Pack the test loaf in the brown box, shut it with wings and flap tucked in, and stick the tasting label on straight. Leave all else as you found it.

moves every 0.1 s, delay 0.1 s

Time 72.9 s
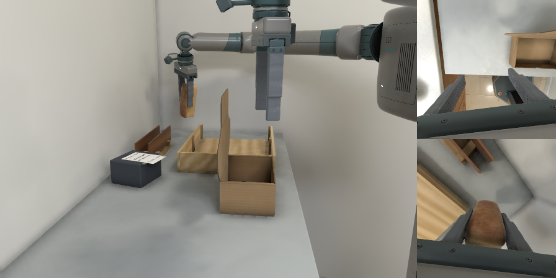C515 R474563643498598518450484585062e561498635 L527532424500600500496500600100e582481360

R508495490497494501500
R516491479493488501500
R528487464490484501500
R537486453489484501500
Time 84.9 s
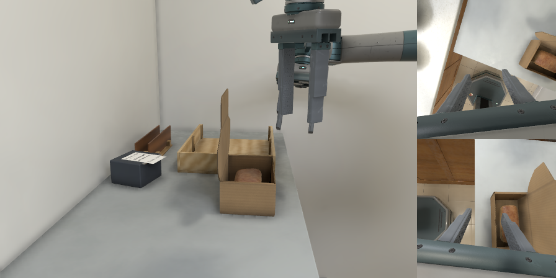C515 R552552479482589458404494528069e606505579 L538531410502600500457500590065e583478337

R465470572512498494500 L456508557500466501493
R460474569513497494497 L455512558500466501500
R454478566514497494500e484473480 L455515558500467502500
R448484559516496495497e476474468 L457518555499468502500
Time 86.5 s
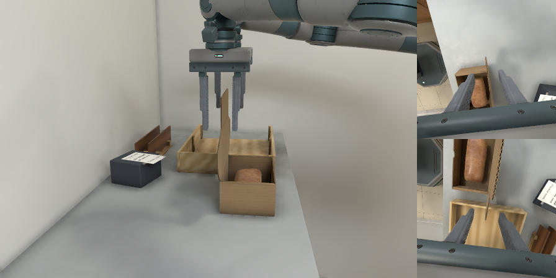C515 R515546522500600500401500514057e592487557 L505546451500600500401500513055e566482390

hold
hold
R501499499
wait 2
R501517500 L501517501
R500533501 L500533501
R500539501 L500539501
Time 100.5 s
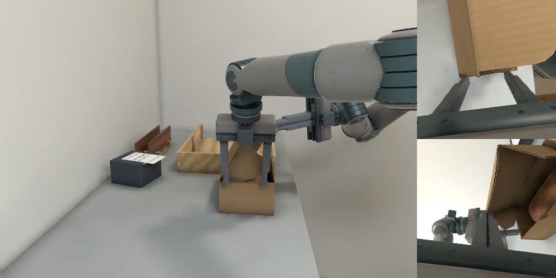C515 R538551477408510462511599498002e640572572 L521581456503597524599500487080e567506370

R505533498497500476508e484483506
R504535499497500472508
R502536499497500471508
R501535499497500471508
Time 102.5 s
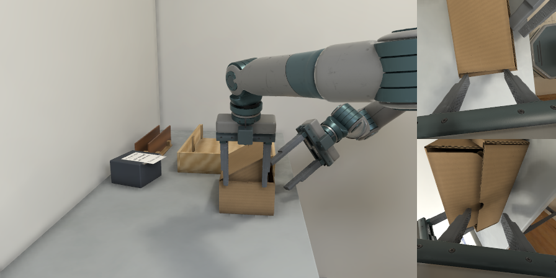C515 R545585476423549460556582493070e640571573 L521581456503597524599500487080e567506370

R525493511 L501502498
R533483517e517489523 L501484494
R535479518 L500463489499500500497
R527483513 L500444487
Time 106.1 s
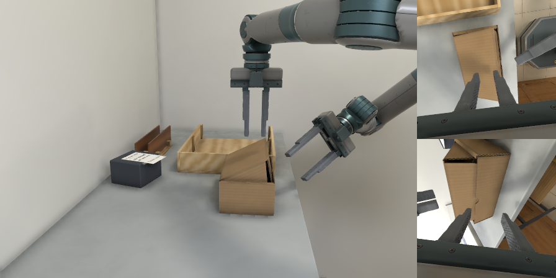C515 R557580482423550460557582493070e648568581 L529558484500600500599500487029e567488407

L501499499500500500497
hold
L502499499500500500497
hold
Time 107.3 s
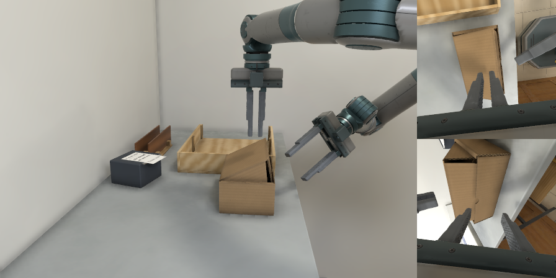C515 R557580482423550460557582493070e648568581 L530558484500600499599500487011e567487407

L501499499501500500497
L501499499500500500500
L501499499500500500497
hold
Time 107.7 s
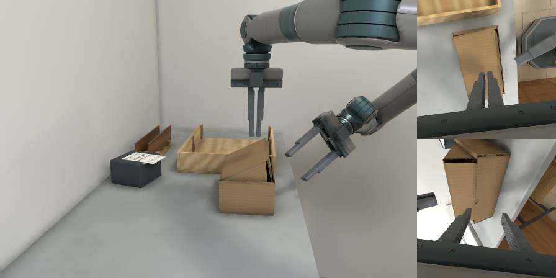C515 R557580482423550460557582493070e648568581 L529558484500600500599500487000e566488407

L501502499
L500516498
L500531498500499500500
L502537498
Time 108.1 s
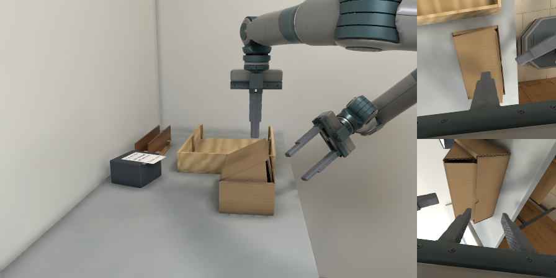C515 R557580482423550460557582493070e648568581 L529560484500600500599500487000e566488407

L504535498
L507531498
L509531498
L507534498
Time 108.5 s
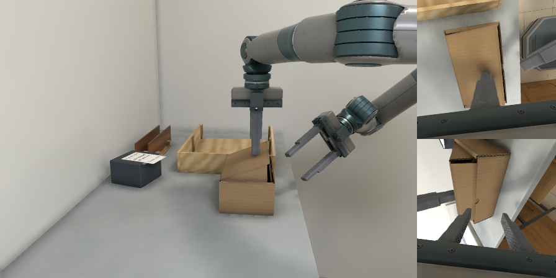C515 R557580482423550460557582493070e648568581 L530572484500600500599500488000e566495407

L505534498
L502525498
L501512498
L501491498
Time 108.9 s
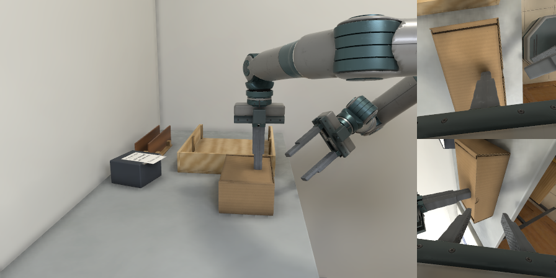C515 R557580482423550460557582493070e648568581 L532581484500600500599500488000e566501406

L501477497500502501500
L499468491500511500500
L496464482499521501500
L494468469499529500500
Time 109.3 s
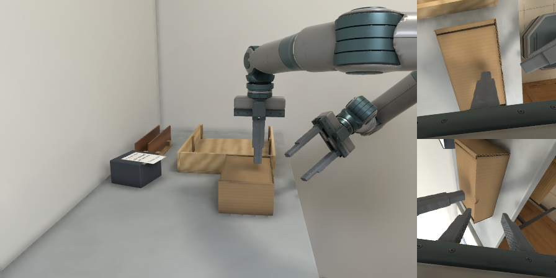C515 R557580482423550460557582493070e648568581 L531575482500600500598500482000e566498405

L491469459499533500500
L487471448499534499500
L486472443498535499500
L485473440499535499500
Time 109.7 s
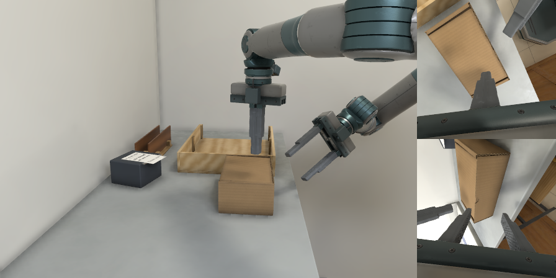C515 R557580482423550460557582493070e648568581 L528565469499600499586500449000e565492395

L485474441499535500500
L486476443499535500500
L487478446499535499500
L488481452499536499500
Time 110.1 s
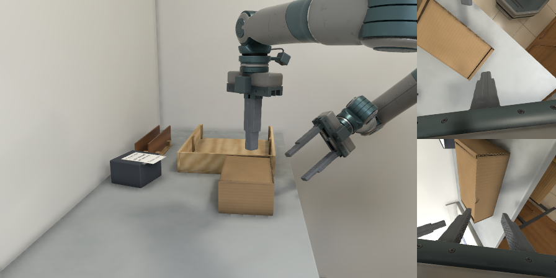C515 R557580482423550460557582493070e648568581 L523558451499600498560499420000e566488380

L489483458500536499500
L491486465501536499500
L493489472501535499500e504495483
L496492480501535499500e503497488
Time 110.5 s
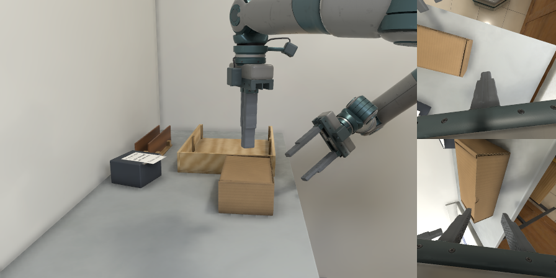C515 R557580482423550460557582493070e648568581 L520552438499600499523499403000e568486369

L497494487501533499500
L499496493501524500500
hold
L501499498500505500500
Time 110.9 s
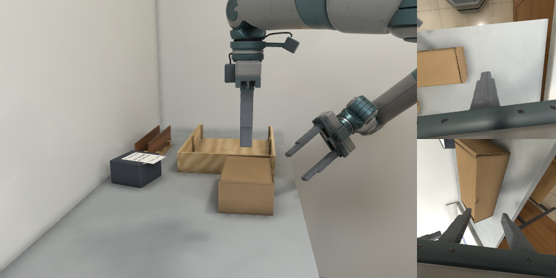C515 R557580482423550460557582493070e648568581 L518551433500600500490500400000e569485365

hold
hold
hold
R491491501500504498500
R480482503501508496497
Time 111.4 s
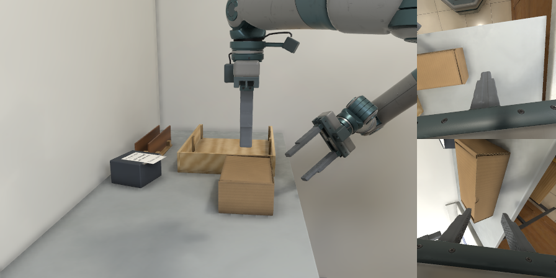C515 R557580482423550460557582493070e648568581 L518551433500600500488500401000e569485364

R462470506502513495500e454498471
R448462508503515494500e445501457
R436459511503517494500e438495451
R430460513504517494500e435485452
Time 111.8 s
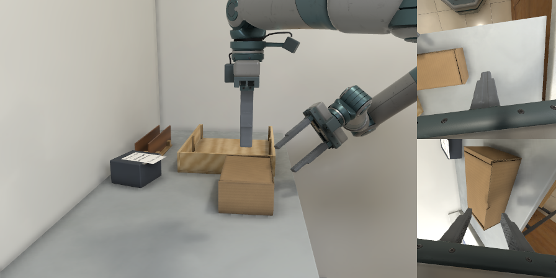C515 R547573484422554469560579487067e637568574 L518551433500600500488500401000e569485365

R425465516505517495500e436473457
R422470518506517495500e439467460
R419479521508517496500e445465461
R418487524509517497497e451466460
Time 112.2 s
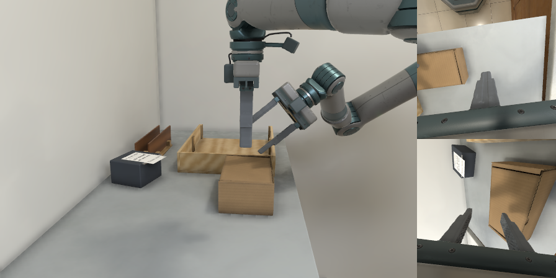C515 R523562488421560486562576480067e617562560 L518551433500600500488500401000e569485364

R418498526510518498496e456468459
R419506528511518499500e460469457
R423514530512518499500e464471454
R428519530513517499500e468472450
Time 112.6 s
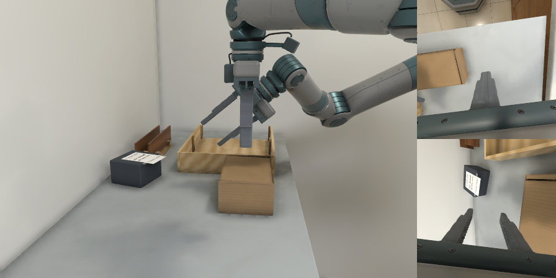C515 R496560496423564508561576476063e602551547 L518551433500600500488500401000e569485364

R439521527511514500500e474475453
R449522523509510500500e479478457
R461520519505506501500e485483467
R471517515
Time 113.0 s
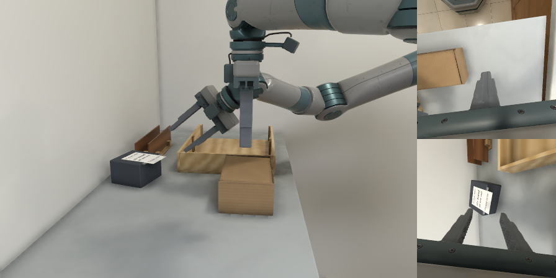C515 R475567504428563528558578475063e593542532 L518551433500600500488500401000e569485364

R483511510 L502499501
R492506506
hold
hold
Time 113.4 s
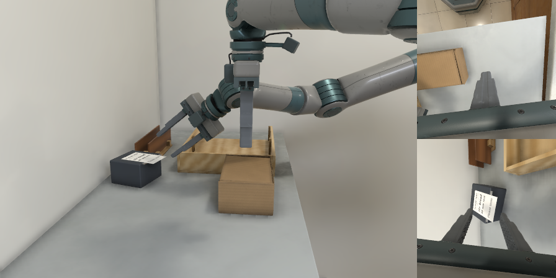C515 R467571508428562531557578475063e591539526 L518551433500600500488500401000e569485364

hold
hold
hold
hold
R502499502
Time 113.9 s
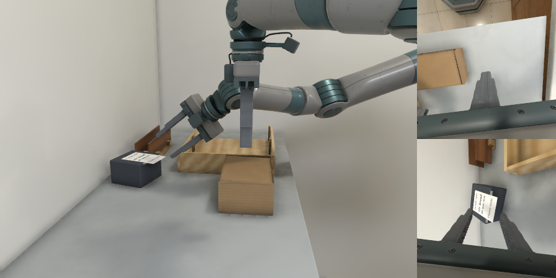C515 R466571508428562531557579475063e591539526 L518551433500600500488500401000e569485364

hold
hold
hold
R495504503
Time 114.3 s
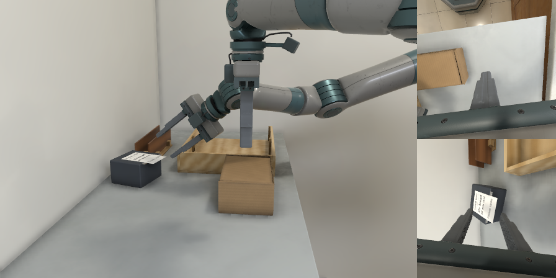C515 R467572508428562531557579475063e591540527 L518551433500600500488500401000e569485364

R487510506
R481515508
R480516509
R483514507
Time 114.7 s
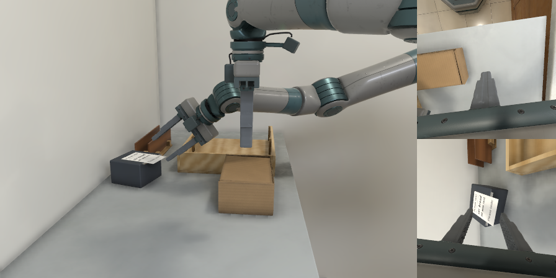C515 R462575510428562531557579475063e590538524 L518551433500600500488500401000e569485364

R487510507
R492506505
R496503504
R499501502
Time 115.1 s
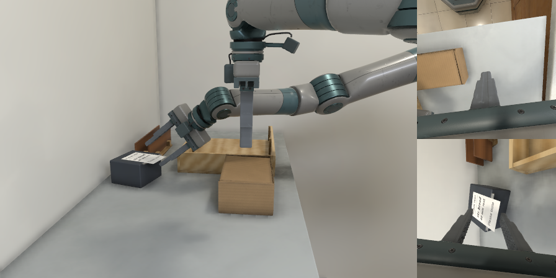C515 R457579512428562531557579475063e588535518 L518551433500600500488500401000e569485364

hold
hold
R502498501501500500460
R502498501501500500460
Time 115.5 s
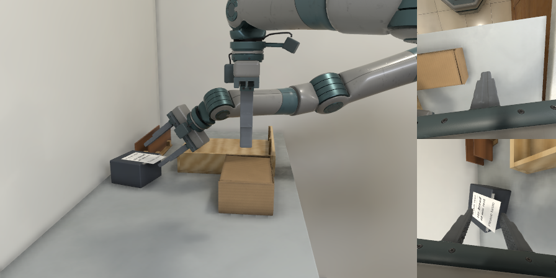C515 R457580512428562531557579475063e587534517 L518551433500600500488500401000e569485364

R502498500500500500460
R499497502500500501475
hold
hold
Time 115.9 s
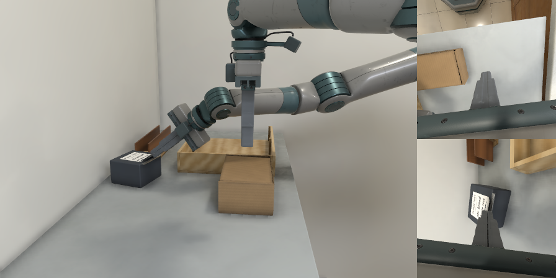C515 R457579512428561532556579476000e587534516 L519551433500600500488500401000e569485364

R502500502
R502492502
R502482502
R502468502
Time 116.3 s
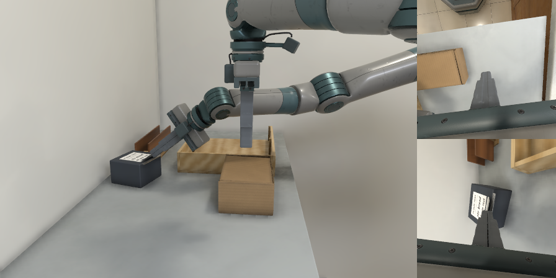C515 R457578512428561532556579476000e587534516 L518551433500600500488500401000e569485364

R503458501
R503453500e494478506
R503454500
R502466500
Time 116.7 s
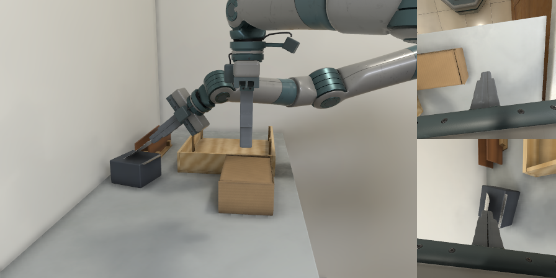C515 R457566512428561531556579476000e586531519 L518551433500600500488500401000e569485364

R502481500
hold
hold
hold
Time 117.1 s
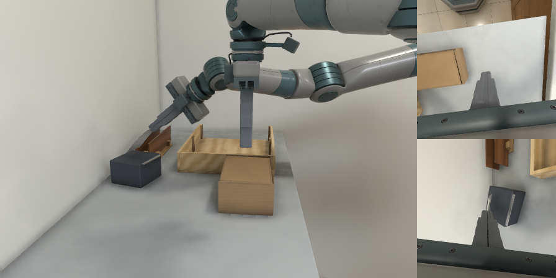C515 R457559512428561532556579476000e585526521 L518551433500600500488500401000e569485364

R503499501
hold
R505499499500494498500 L502500507
R509497496500483494500 L503502518500500501500
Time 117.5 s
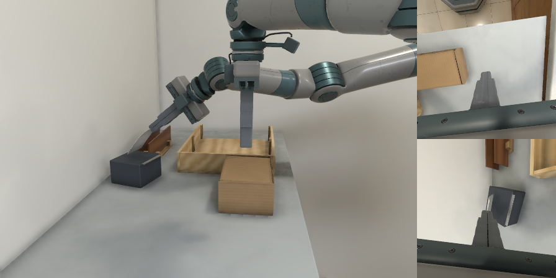C515 R457559512428561532557579476000e585526521 L518551433500600500488500401000e569485364

R517495492500473492500 L504505534
R527492490501467491500 L506507549500499502500
R538491486501464492500 L508508557
R547489483501463492500e519510554 L508507555500500501500
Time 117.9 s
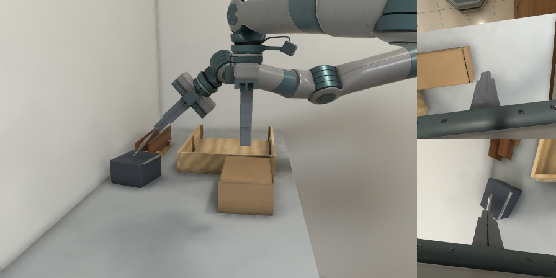C515 R462558509427567512567574494000e588529531 L519553443499600500488500401000e568486371

R554490480500462493500e521509553 L508506546
R559489478500462495500e522508550 L507504537500501499500
R563492477500462496500e524509546 L506503526
R565493476499462497500
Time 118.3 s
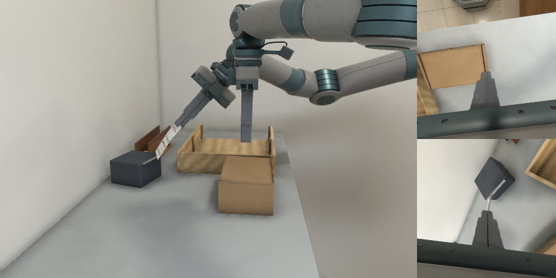C515 R478555503433572484569569523000e595533549 L521555458499600500488500401000e566487384

R566496476498462497500
R566497476497462498500
R565499476496462500500
R563501478495462501500
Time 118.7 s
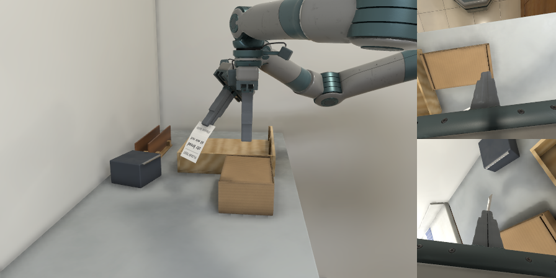C515 R499554496446573458556568548000e603537562 L521555461500600500488500401000e566488388

R558502479494462502500 L501499500
R553502481493462503500
R546502483492463504500
R538502485491464504500
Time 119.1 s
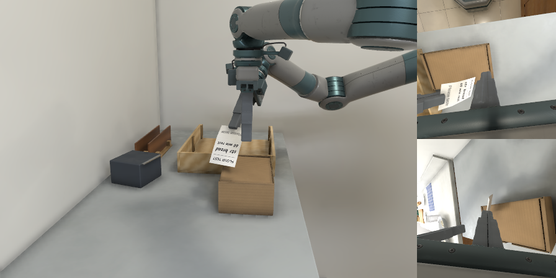C515 R517555490467569435531573562000e609541569 L521555461500600500488500401000e565488388

R527502489491470504500
R516500493
hold
R504498498499497500500
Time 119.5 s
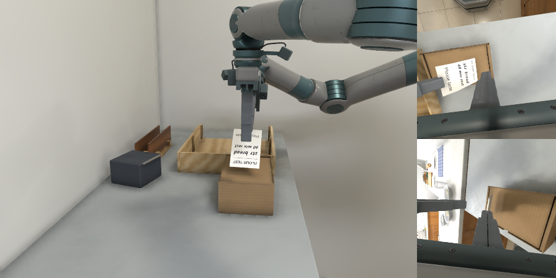C515 R525556487486561422509579561000e610544567 L521556461500600500488500401000e565488388

R502499499
hold
hold
hold
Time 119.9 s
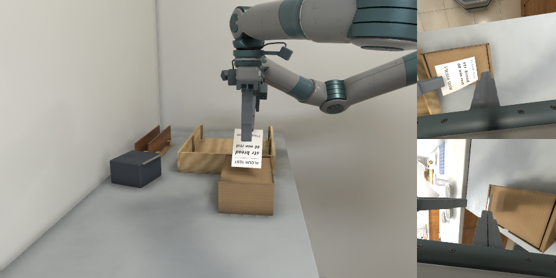C515 R525556487487561422508579561000e610544567 L521555461500600500488500401000e565488388

hold
hold
R501499498
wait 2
R501508499500498499500 L502505504
R500516500500497499500 L503511510
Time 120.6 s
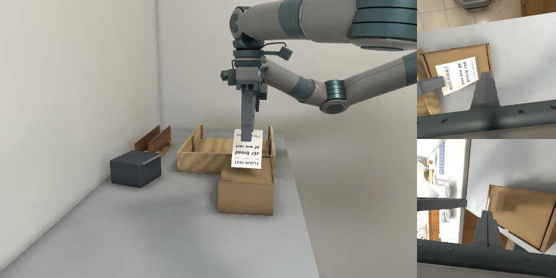C515 R525556487487561422508579561000e609544567 L521555461500600500488500401000e565488388

R501522504500497498500 L504517515
R501521509500498499500 L504519517
R502520513 L504519518500500500500
R503520516 L504518518
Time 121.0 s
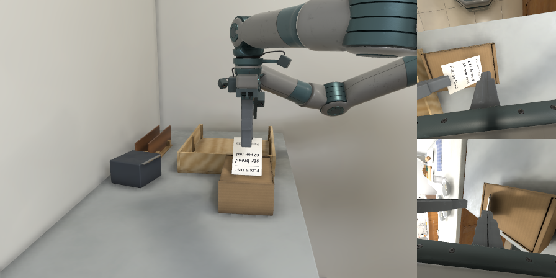C515 R525563488491561422508579561000e609546565 L522561466500600500488500401000e565490391

R503522515 L504518517
R503524513 L504518517
R502527510 L504518517
R502526507 L504517516
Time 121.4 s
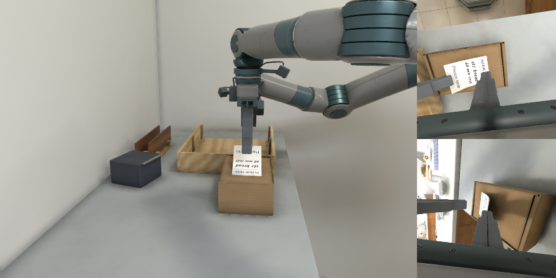C515 R526570493491561421507579561000e612549567 L523567472500600500488500401000e565494397

R502519504 L503513512
L502507506500500500500
hold
hold
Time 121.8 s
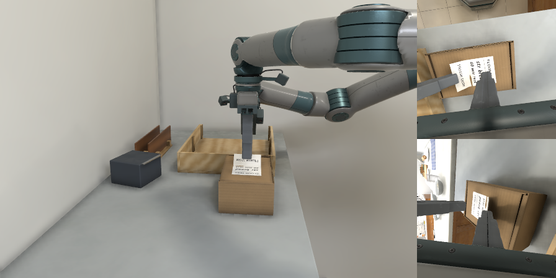C515 R526576495490561421507579561000e614551567 L523571476500600500488500401000e565497402

hold
hold
hold
hold
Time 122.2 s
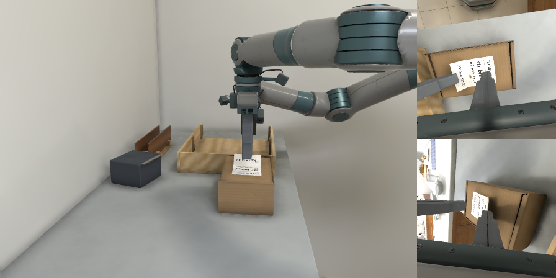C515 R526576495490561421507579561000e614552567 L523571476500600500488500401000e565497402

L502498498
hold
hold
R501499499501499499500
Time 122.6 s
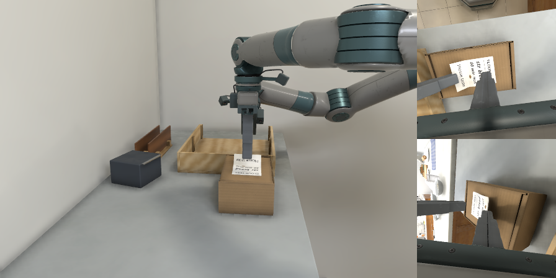C515 R526576495490561421507579561000e614552567 L524571476500600500488500401000e565497402

hold
hold
hold
hold
L502506508
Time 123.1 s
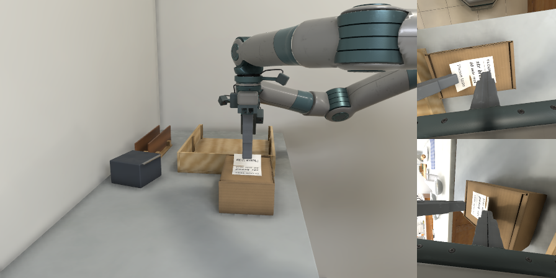C515 R526576495491562422507579561000e614551567 L524571476500600500488500401000e565497402

L503513517
L504519522
R501500499 L503520520
L503522512
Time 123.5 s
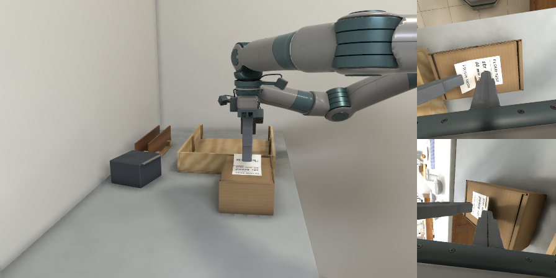C515 R526576495491562422507579561000e614551567 L524575481501600499487500401000e566499406

L502522505
L502517500501500500500
R501500498500500500515
hold
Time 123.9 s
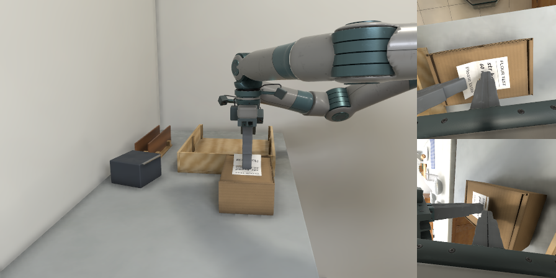C515 R526576495491562422507579561001e614551566 L524581483500600500488500401000e566503410

hold
hold
R501498500
R501492508
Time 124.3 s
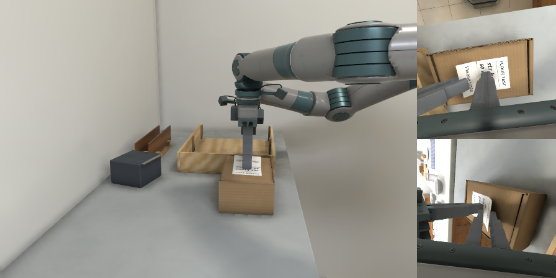C515 R526576495491561422507579561015e614551566 L525581483500600500488500401000e566503409

R503484518500500500513e500488511
R504477528
R505474532500500500516 L501504498
R505473532 L501495499
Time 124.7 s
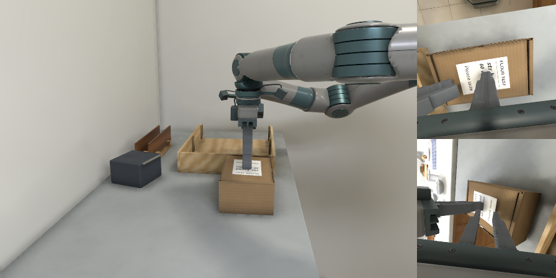C515 R527572501491561422507579561040e614549569 L524581483500600500487500401000e566503409

R504473530 L501484499500500500540
R503480522 L501478500500500500540
L502476501500500500540
L503486501500500500526
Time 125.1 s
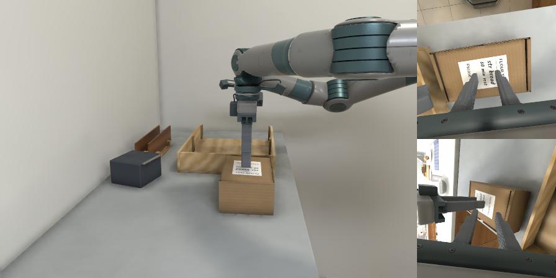C515 R527565510491561421507579561040e616544575 L524577484500600500488500401054e566501409

L502496502
L501507501
L501515500
L501520499
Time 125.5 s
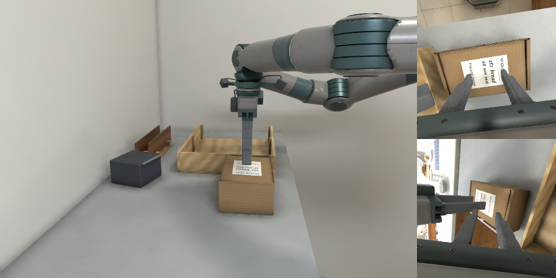C515 R528564510491561421507579561040e616544575 L524576485500600500488500401066e566500410

L502520499
L502515499
hold
hold
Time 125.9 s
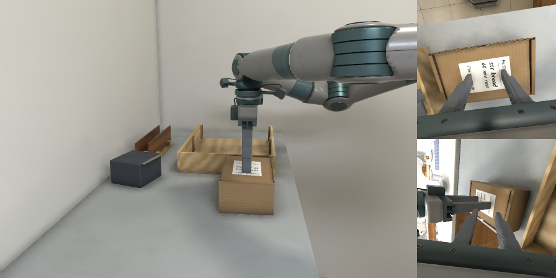C515 R528564510491561421507579561040e616543575 L525581485500600500488500401066e567503410

hold
hold
hold
hold
R503488518501500500530 L501491498
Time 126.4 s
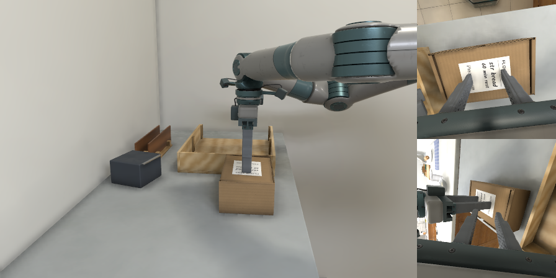C515 R528564510491561421507579561040e616543575 L525581485499600500488500401066e567503410

R506477537501500500540 L501477496500500499510
R508467555500500500540 L500461488
R510466556500500500520 L499450480500500500511
R509474541 L499446470
